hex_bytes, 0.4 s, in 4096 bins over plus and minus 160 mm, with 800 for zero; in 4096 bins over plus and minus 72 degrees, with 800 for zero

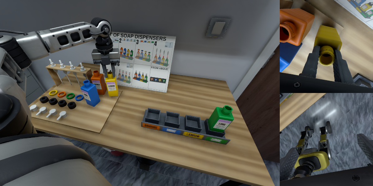R 331 26 5, 0 100 0, 80 0 -60, 110. L -145 332 501, 0 100 0, 99 0 11, 25. Base. Head 37 42. Camera 470, 0 67 74, 100 0 0

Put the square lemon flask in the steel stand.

8008008008008008000006D69AF6AC80D802837DF1800800800800800
